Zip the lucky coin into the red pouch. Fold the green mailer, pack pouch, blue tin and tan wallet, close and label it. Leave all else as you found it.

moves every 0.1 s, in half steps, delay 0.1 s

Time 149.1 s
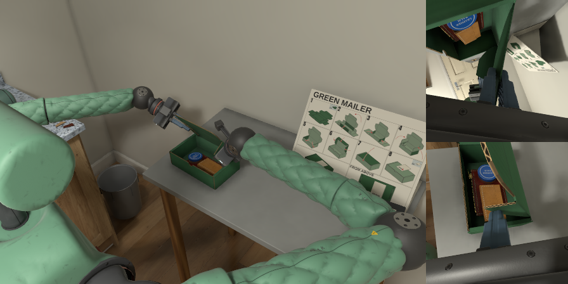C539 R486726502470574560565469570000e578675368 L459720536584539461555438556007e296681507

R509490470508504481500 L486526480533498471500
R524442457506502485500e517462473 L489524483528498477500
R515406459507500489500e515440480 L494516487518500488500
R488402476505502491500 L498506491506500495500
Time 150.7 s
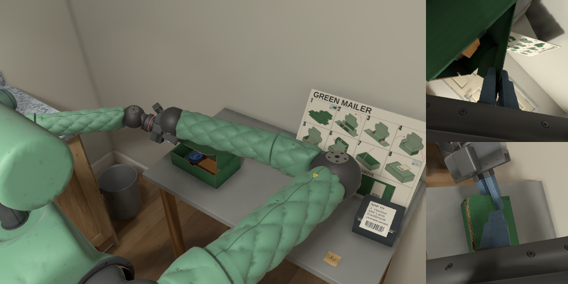C539 R452710522496570571554442561000e555663406 L456726533591529469539417540007e290687502

hold
hold
R475506492
R456516484
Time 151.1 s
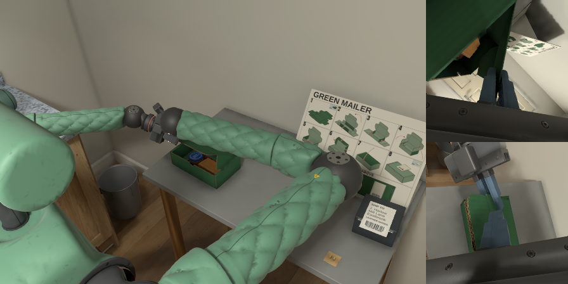C539 R452710522496570571554442561000e555663406 L456726532591529470539417540007e290687502

R460530483
R481538487e489524509
R494548489500498500500e493528504
R501554494
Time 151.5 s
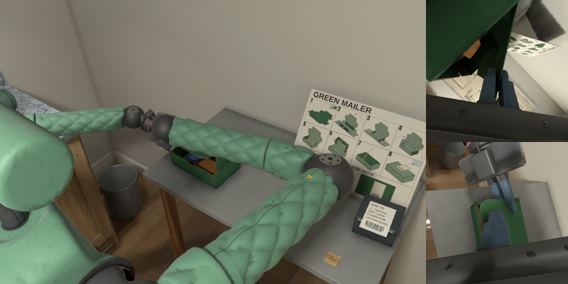C539 R445717520496570571554441560000e551668409 L455727533591529470540417539007e290687502

R504556499
R508550504
R513538513
R520526518
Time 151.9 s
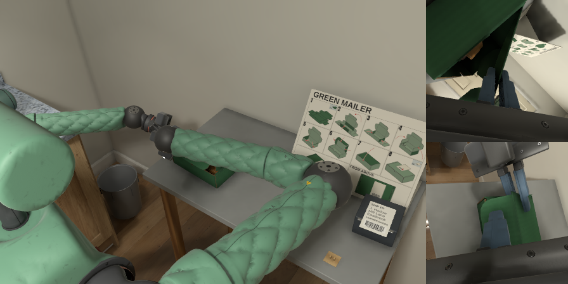C539 R446725520495570572553441561000e551674409 L456727532591530470540417538008e290686502

R515524511 L498496494505500491500
R507526502 L494506489513500484500e496544483
R501522494 L491516486516500482500e495562475
R498516491 L491516486516502482500e498568473
